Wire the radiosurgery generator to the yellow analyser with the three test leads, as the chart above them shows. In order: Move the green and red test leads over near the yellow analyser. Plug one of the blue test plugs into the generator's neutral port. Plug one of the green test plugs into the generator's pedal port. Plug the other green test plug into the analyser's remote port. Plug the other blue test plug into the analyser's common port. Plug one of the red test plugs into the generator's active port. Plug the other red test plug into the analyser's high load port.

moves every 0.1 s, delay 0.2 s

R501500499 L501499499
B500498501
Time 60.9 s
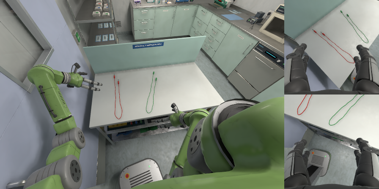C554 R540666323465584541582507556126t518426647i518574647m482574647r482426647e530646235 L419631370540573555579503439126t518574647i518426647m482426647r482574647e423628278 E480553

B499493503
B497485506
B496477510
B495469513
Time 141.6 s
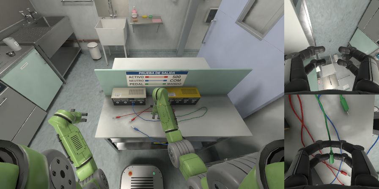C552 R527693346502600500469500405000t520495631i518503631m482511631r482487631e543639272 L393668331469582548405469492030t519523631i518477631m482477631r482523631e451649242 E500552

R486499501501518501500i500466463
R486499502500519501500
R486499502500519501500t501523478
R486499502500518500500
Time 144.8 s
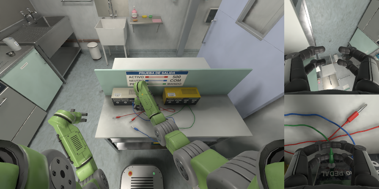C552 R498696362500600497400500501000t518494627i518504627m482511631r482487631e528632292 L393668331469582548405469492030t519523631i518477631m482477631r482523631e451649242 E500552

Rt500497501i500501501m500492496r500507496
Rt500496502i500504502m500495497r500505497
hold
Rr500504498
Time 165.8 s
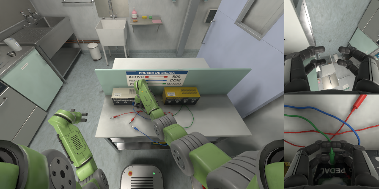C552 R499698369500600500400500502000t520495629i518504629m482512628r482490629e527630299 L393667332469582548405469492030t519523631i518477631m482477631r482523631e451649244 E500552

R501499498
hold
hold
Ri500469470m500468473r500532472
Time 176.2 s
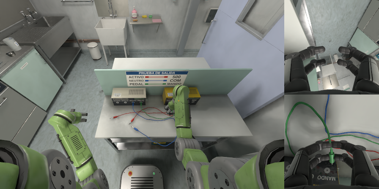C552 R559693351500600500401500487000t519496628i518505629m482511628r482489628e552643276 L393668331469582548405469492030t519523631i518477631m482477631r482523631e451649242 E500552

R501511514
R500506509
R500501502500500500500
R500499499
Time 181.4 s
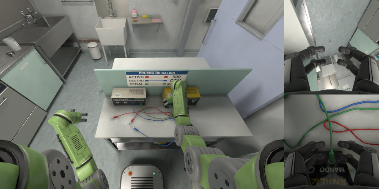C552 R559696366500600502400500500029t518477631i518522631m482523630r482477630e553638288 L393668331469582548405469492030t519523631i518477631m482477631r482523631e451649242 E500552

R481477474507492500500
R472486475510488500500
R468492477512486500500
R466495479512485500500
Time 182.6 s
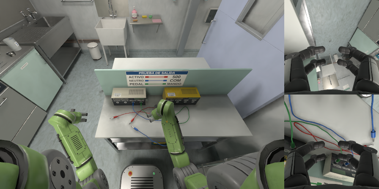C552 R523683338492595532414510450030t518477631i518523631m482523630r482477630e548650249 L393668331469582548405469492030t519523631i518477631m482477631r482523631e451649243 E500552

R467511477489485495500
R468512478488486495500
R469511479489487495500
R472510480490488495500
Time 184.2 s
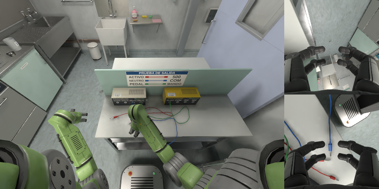C552 R493694318500600500446500416028t518478631i518522630m482523630r482477630e538647258 L393668331469582548405469492030t519523631i518477631m482477631r482523631e451649243 E500552

R500524501t500496503i500506504m500505504r500495504
R501517499r500495503
R501509499t500495503
hold
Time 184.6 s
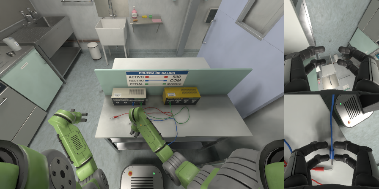C552 R493706320500600500446500416011t518485628i518512626m482512626r482488626e538649258 L393668331469582548405469492030t519523631i518477631m482477631r482523631e451649243 E500552

hold
Rt500505501i500498501m500498501r500502501
Rt500506501i500496501m500496501r500504501
Rm500495500r500505500
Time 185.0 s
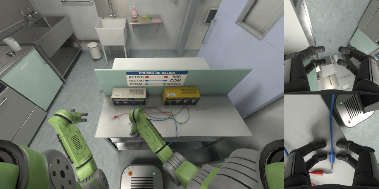C552 R493708320500600500446500416022t518481630i518518630m482519630r482480630e538649258 L393668331469582548405469492030t519523631i518477631m482477631r482523631e451649243 E500552

Rt500504500i500495500m500495500r500505500
Ri500495500m500495500r500505500
Rt500502500i500495500m500495500r500505500
Rt500502500i500495500m500501500r500499500
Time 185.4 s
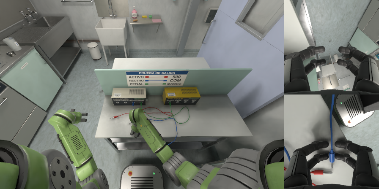C552 R493708320500600500446500416011t518487630i518514630m482514630r482485631e539649258 L393668331469582548405469492030t519523631i518477631m482477631r482523631e451649243 E500552

Rt500503500i500495500m500501500r500499500
Rt500504500i500495500
Ri500495500
Rt500504500i500495500
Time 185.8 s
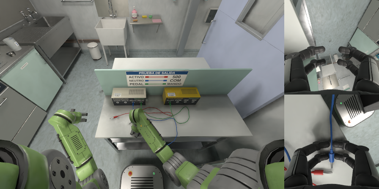C552 R493708320500600500446500416003t518490630i518509630m482514631r482486631e539649258 L393668331469582548405469492030t519523631i518477631m482477631r482523631e451649243 E500552

Rt500504500i500495500
Rt500499500i500499500
Rt500509493i500485489m500485491r500516491
Rt500518485i500473476m500472479r500528479
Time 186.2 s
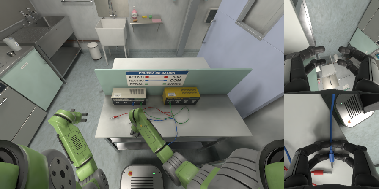C552 R493708320500600500446500416000t518492631i518507631m482514631r482485631e538649258 L393668331469582548405469492030t519523631i518477631m482477631r482523631e451649243 E500552

Rt500524478i500466465m500466469r500534469
Rt500523480i500467468m500468472r500533471
Rm500469474r500533472
Rm500469475r500533473
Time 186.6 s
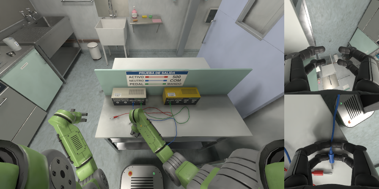C552 R493708320500600500446500416000t518493629i518506629m482510628r482488629e539649258 L393668331469582548405469492030t519523631i518477631m482477631r482523631e451649243 E500552

Rt501521482i500469470
hold
R501497499
R501488501
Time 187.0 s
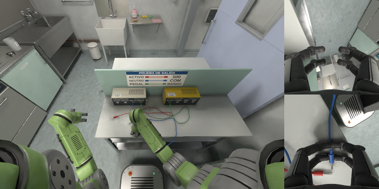C552 R493709320500600500446500416000t518494629i518504628m482510627r482488628e539649258 L393668331469582548405469492030t519523631i518477631m482477631r482523631e451649243 E500552

R501479505
R500477516
R500479529500501500500
R502483539
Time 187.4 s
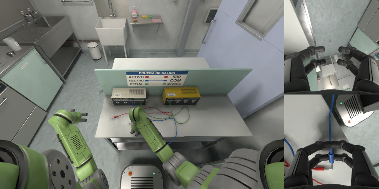C552 R493704321500600500446500416000t519494628i518504628m482510627r482488628e538648259 L393668331469582548405469492030t519523631i518477631m482477631r482523631e451649243 E500552

R507487542500502500500
R521488535500507500500
R535487525500512500500
R545487514501515500500
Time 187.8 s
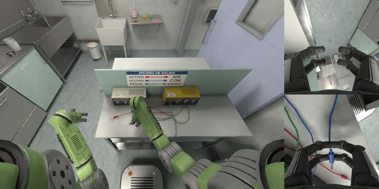C552 R494697336500600500445500417000t519494628i518504628m482510627r482488628e533644270 L393668331469582548405469492030t519523631i518477631m482477631r482523631e451649243 E500552

R550488505501517500500
R552488502500518499500
R551490503500518499500
R551493504500517499500
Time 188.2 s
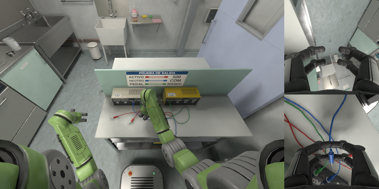C552 R512692344499600500428500430000t519494628i518503628m482510627r482488628e538643272 L393668331469582548405469492030t519523631i518477631m482477631r482523631e451649242 E500552

R551496504500517499500
R551498504500518499500
R551500503500518500500
R552503503500518500500
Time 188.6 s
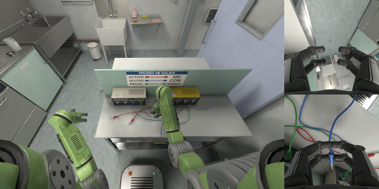C552 R534688346500600500413500451000t519494628i518503628m482510627r482488628e545643271 L393668331469582548405469492030t519523631i518477631m482477631r482523631e451649243 E500552

R552505503500517499500
R551506503500517499500
R549507504500517499500
R542511508500515499500
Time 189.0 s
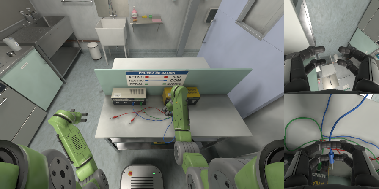C552 R556690347499600500403499476000t519494628i518503628m482510627r482488628e551644272 L393668331469582548405469492030t519523631i518477631m482477631r482523631e451649242 E500552

R533513513500512499500
R518513515
R506511514
R500506508501500500500
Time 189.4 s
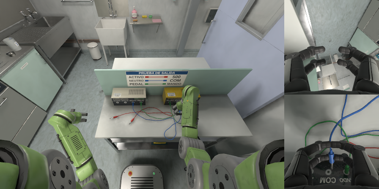C552 R574694351500600500400500498000t519494628i518503628m482510627r482488628e557643277 L393668331469582548405469492030t519523631i518477631m482477631r482523631e451649243 E500552

hold
hold
hold
hold
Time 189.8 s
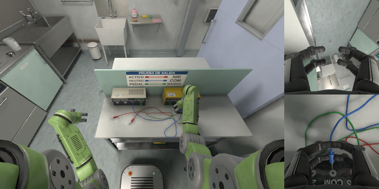C552 R576698355500600500400500500000t519494628i518503628m482510627r482488628e558642280 L393668331469582548405469492030t519523631i518477631m482477631r482523631e451649242 E500552

hold
R498501506500501499500
R497502512501503499500
R497501513
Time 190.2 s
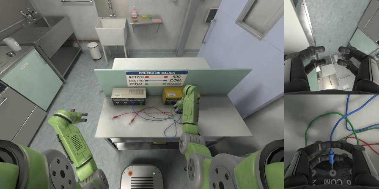C552 R576698355500600500400500500000t519494628i518503628m482510627r482488628e558641281 L393668331469582548405469492030t519523631i518477631m482477631r482523631e451649242 E500552

R498500511
R500499510500500500500
R500498509
R500499504
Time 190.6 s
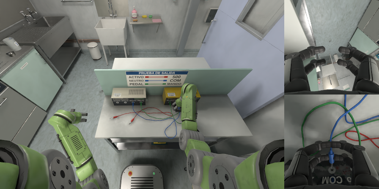C552 R575699360501600501400501502000t519494628i518503628m482510627r482488628e558640284 L393668331469582548405469492030t519523631i518477631m482477631r482523631e451649242 E500552

hold
hold
R500499505
R500499510
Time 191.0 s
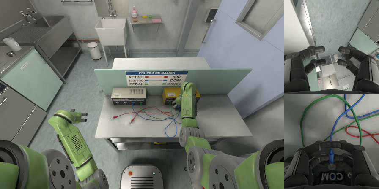C552 R575698363500600500400500502000t519494628i518503628m482510627r482488628e558638287 L393668331469582548405469492030t519523631i518477631m482477631r482523631e451649242 E500552

R500499514
R499500514
R499499516
R500499516
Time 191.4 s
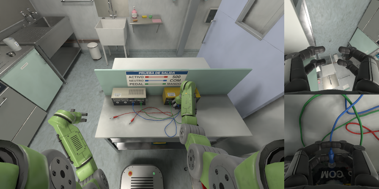C552 R575699366500600500400500503000t519494628i518503628m482510627r482488628e559637291 L393668331469582548405469492030t519523631i518477631m482477631r482523631e451649243 E500552

R500499511
hold
R500499506
R500499502
